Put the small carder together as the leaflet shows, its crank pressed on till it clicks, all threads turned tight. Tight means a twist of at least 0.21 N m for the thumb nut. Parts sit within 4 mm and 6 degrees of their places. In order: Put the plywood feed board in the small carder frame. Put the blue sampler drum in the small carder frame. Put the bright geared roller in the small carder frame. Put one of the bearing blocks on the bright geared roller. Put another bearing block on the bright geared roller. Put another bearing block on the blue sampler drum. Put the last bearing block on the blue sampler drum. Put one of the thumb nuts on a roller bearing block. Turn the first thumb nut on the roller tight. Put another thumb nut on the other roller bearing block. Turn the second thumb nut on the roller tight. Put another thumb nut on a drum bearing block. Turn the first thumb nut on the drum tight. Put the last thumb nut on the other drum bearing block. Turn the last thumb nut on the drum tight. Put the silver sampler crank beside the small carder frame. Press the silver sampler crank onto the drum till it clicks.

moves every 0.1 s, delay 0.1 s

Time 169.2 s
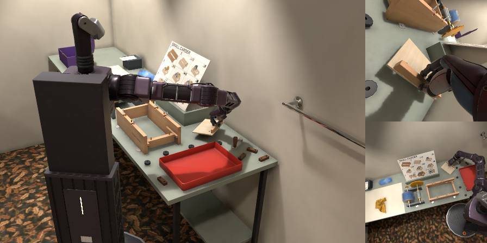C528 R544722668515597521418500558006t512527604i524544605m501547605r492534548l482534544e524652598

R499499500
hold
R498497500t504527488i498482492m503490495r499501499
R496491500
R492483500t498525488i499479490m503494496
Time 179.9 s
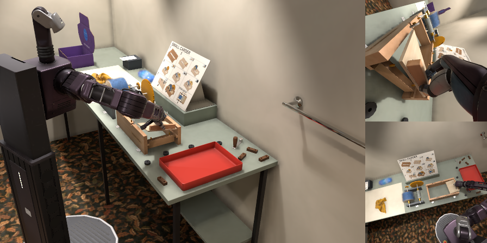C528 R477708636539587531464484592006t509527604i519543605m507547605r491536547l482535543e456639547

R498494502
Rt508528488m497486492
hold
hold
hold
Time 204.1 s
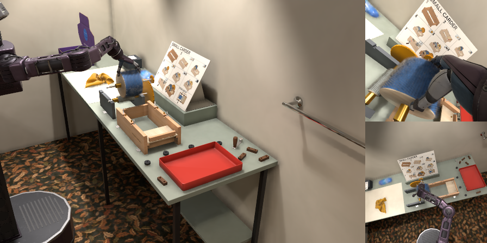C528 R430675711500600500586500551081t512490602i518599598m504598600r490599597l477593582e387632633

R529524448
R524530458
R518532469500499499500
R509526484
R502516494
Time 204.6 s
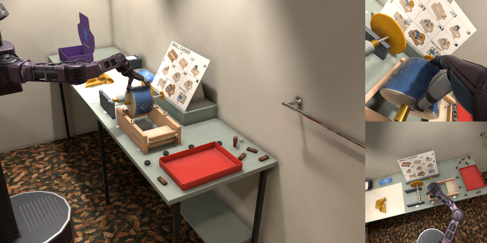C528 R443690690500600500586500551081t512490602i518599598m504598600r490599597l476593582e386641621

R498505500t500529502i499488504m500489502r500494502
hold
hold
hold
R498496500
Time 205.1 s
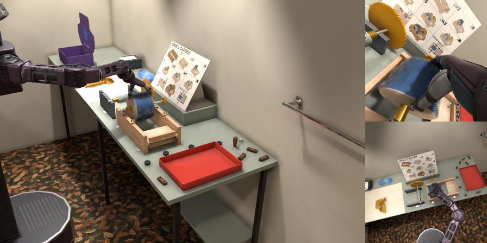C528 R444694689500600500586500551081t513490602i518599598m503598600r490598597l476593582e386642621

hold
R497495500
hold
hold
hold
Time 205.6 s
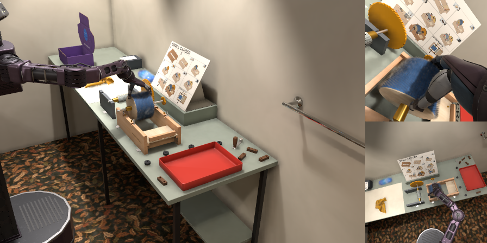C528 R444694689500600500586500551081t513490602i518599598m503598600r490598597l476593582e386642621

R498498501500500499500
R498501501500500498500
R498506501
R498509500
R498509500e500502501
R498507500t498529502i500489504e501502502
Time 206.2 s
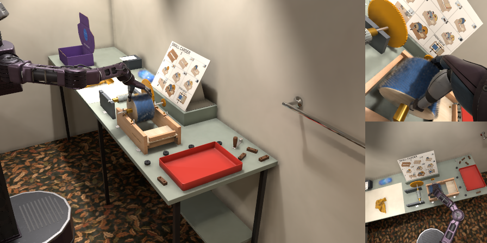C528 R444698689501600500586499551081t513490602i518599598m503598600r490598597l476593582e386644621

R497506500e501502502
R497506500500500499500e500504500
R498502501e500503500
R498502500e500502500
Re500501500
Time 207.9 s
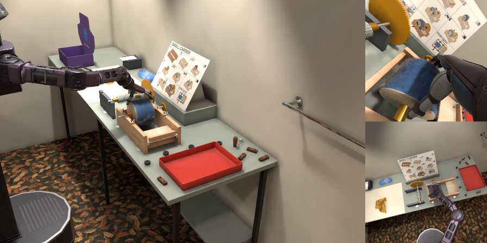C528 R443702690502600500586498551081t513473593i518608590m503609592r489609589l475603573e386645622

Rt500496496
Ri500501500l499502497
R498497500
R499493500
R499484500
R498473502
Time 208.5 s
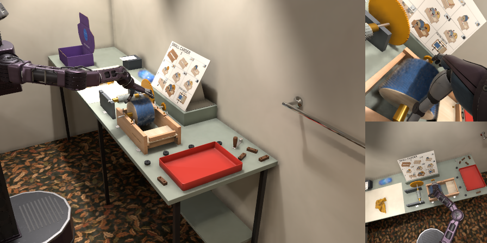C528 R444700690502600500586498551081t513469589i518610590m503611590r489611588l475604572e386644621

R494465509500504502500
R489463519498510505500e504481519
R483466530497516507500e506478534
R478470538496519509500e504478542
R473473542496520510500e501477548
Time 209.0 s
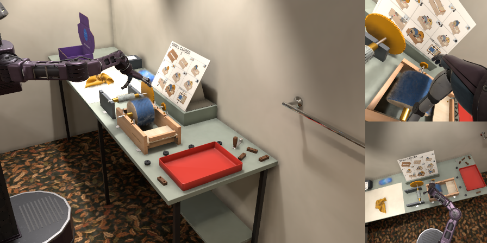C528 R438684700493600498594507534081t513469589i518610590m503611590r489611588l475604572e388635632

R470476542497520510500e497471551
R467479541497521510500e491466551
R464481539498521511500e487467550
R462483538499521511500e484471548
R461487536500521511500e481475543
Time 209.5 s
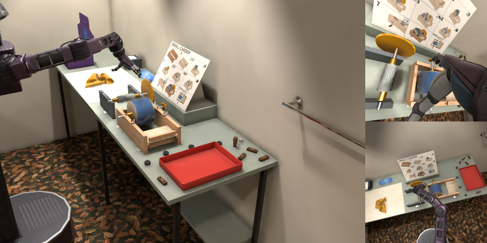C528 R421674720474597500597526499081t513469589i518610590m503611590r489611588l474604571e383621656

R459490534501522511500e479477540
R457492532502522511500e479480535
R456495529503522510500e481485528
R454498527504522510500e485490521
R452502524505522511500e490495514
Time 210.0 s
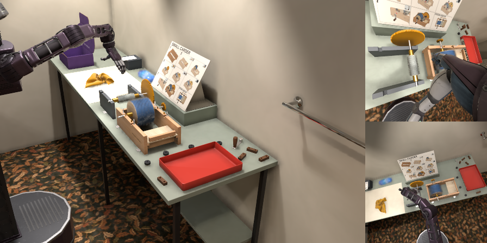C528 R399671736460590517583543465081t513469589i518610590m503611590r489611588l474604571e374612672

R451505521505522511500
R450509518506522510500
R449512515507522509500
R449517512508522508500
R449522509508521508500
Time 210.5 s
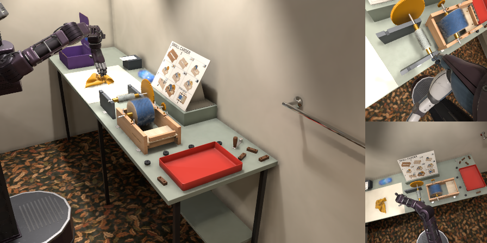C528 R375676745457580542557560444081t513469589i518610590m503611590r489611588l474605570e372610674

R452528505508520507500
R458533502508518506500
R468534500506513504500
R480532499
R490522500
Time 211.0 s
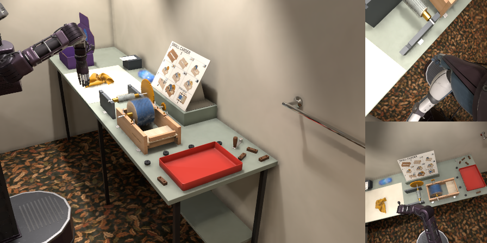C528 R358691747464571561536570439081t513469589i518610590m503611590r489611588l474605570e372612676

R496512500
hold
hold
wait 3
R500500501
hold
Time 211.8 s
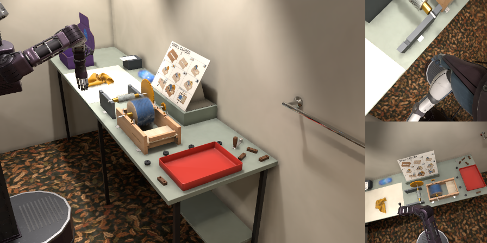C528 R357694747464571560536570439081t513469589i518610590m503611590r489611588l474605570e372614677

hold
hold
hold
B504494500
R499500500 B510485500
B518474500
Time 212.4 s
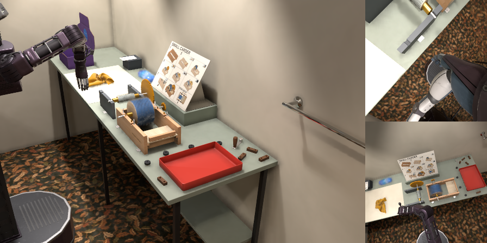C528 R358694747464571560537570439081t513469589i518610590m503611590r489611588l474605570e375614676

B524464500
B530456500
B534450500
B536446500
B537445500
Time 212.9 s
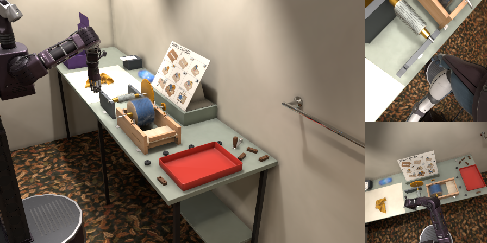C528 R382694737464571560536570439081t513469589i518610590m503611590r489611588l474605570e401614666

B537446500
B534450500
B529456500
B525463500
B519473500
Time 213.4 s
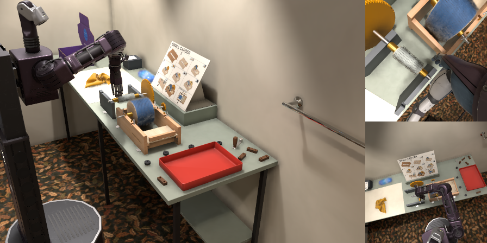C528 R412694725464571560536570439081t513469589i518610590m503611590r489611588l474605570e428614655

B511484500
hold
hold
R497499500
hold
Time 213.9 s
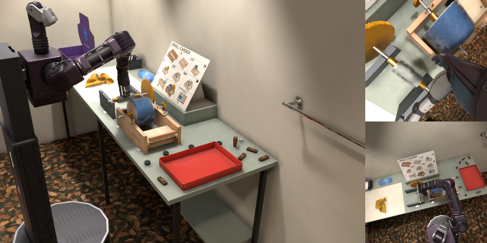C528 R418694723464571560536570439081t513469589i518610590m503611590r489611588l474605570e433614653

hold
hold
hold
hold
R507498504t500504504i500492507m500491507r500492507l502493508
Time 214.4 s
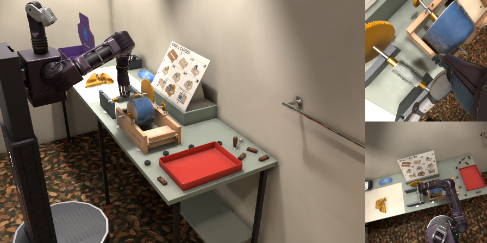C528 R418694723464571560536570439081t513469589i518610590m503611590r489611588l474605570e433614653

R517499509t500512509i500488509m500488510r500488509l502489511
R529514514i500488509m500488509r500488509l502489510
R534530517i500487509m500488508r500487508l501489509
R527536514501501500500t500504503i500488507m500487506r500488506l500490507e506540509
R514531508t500503502i500487506m500488505r500488504l500490506e504531505
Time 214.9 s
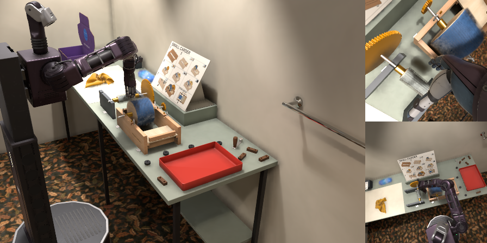C528 R430701728464571560536570439081t513480598i518596601m503596602r490596599l476592583e435627656

R504518502t500504502i500493503m500489502r500489502l500496503e502516502
R499506500500500499500t500506503i500496501m500497501r500493501e501507500
R498500500t500508504i500496500m500496500l500502499e500501500
Rt499511504l501500500
Rt500509502i500496501m500495500l500497501
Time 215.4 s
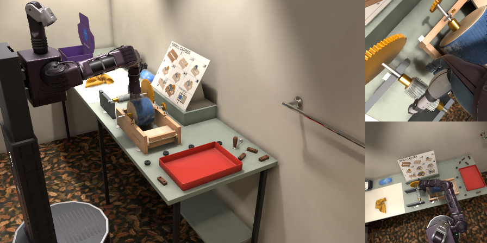C528 R432707730464571561536571439081t513488603i518583605m503584605r490583602l476586587e436631657

Rt500503501i499500500m500499500l500500501
R498502501t500503500i500496500m500496500r500496500l500495503
R496506504i500497499l500498502
R494511508t500504500l500497502
R492514512t500504500l500498501
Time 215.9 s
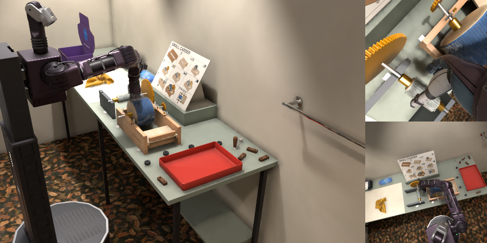C528 R431709731464571561536571439070t513496605i518579605m503579605r490580602l477582589e435633658

R491515513t500506501i500497501m500498500
R491513512t500502500i500500501m501500500
R493510509m500501500
R496507506m500501500
R497504503i500500499
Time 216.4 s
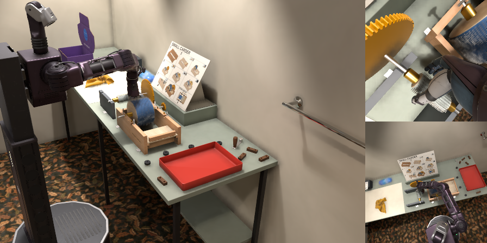C528 R428715736464571561536571439066t513500605i518578606m504579605r490579602l477580590e432639664

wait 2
Ri500501500
hold
Rt500504500i500494500m500495500r500495500l500496502
Ri500494500
Rt500504500m500495500l500496502
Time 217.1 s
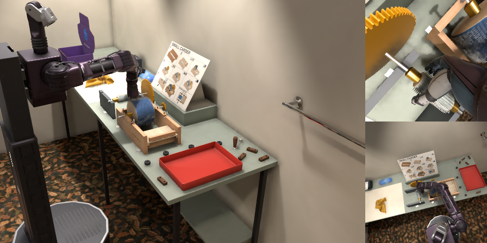C528 R428716737464571561536571439062t513502605i518576605m503577605r490577602l477578590e431639664

Rt500504500i500494500m500495500r500495500l500495501
Rt500504500m500495500r500495500l500494501
Rt500504500i500494500m500495500r500495500l500496500
Rt500504500i500495500m500495500r500495500l500500499
Rt500499500i500500501m500495500r500495500l499502498
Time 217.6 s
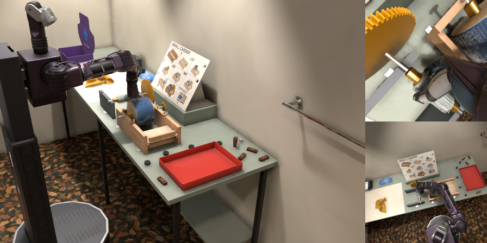C528 R428716737464571561536571439050t513506605i518569605m503569605r490570602l478568593e431639664

Rt500501500i500499500m500499500r500494500l499499498
Rt501515499i500492499m500497499r500499500l499496498
Rt502531494i500485497m500494498r500497499
Rt503539490i499481496m500490498r500495499l500498500
Ri499481496
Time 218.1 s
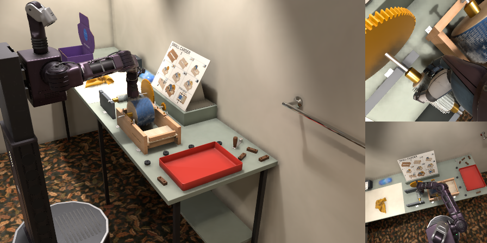C528 R428716737464571561536571439047t513509605i518567605m503568605r490568602l477566591e431639664

Rt503538489i499478496m500488498l500496500
Ri500478495l500497500
hold
R498499500500500500500l500497500
hold
R499498500
R499496500
R499492500
R499487500
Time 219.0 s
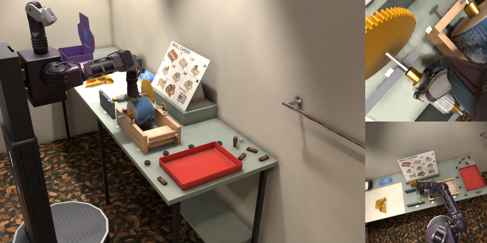C528 R428715737464571561536571439046t515509605i518567605m503567605r489567602l477564591e432638664

R499486500
R499488499t500538488m501488497l501497500
R499492500
R499495500
hold
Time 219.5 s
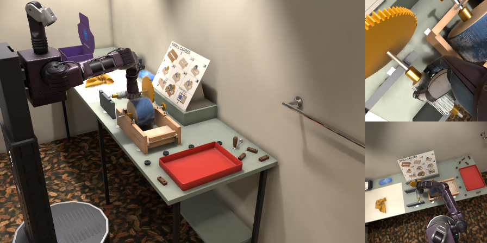C528 R428711737464571561536571439046t515509605i518567605m503567605r489567602l477563591e432636663

Rt498538488r501495499l500498500
hold
hold
hold
R498499499
hold
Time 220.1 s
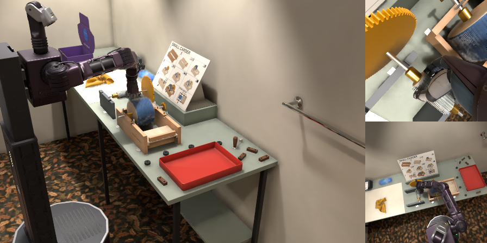C528 R428711737464571561536571439046t514509605i518567605m504567605r490567602l477564591e432636663

hold
hold
R499493499
R500487497
R505476486
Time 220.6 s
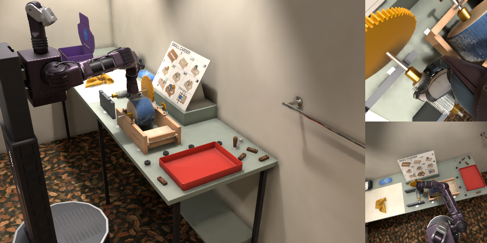C528 R428709736464571561536571439046t514509605i518567605m504567605r490567602l477564591e432634662

R511468471e514470473
R518462457t498538488l501497500
R523461448501499499500
R526464443501499499500
R529468440501499499500e515477437
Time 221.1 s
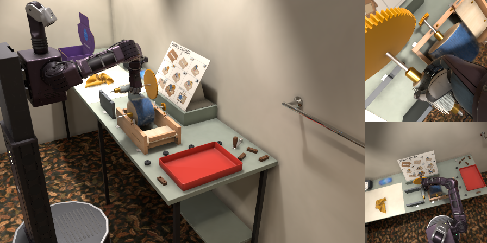C528 R437692716465570561537571440046t513509605i518567605m504567605r490567602l477564591e441619641

R531475440e510483439
R533481439500499499500
R534491439
R536501440
R536516444e504524449
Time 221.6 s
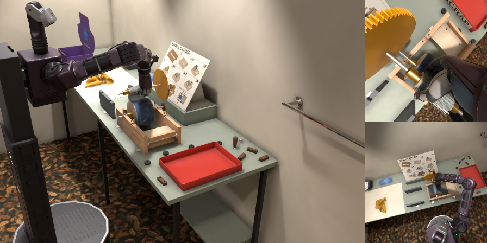C528 R454685686465570562538571441046t513509605i518567605m504567605r490568602l477564591e445617611

R535530450
R527541463e504534473
R518544477500500499500e504533485
R508536489e503525493
R502522496e502512500
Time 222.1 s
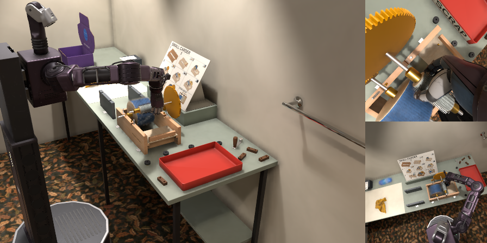C528 R467703670464570562538571441046t513509605i518567605m504567605r490568602l477564591e447632599

R499509500e501505501
Re500502499
hold
hold
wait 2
Rl500498500
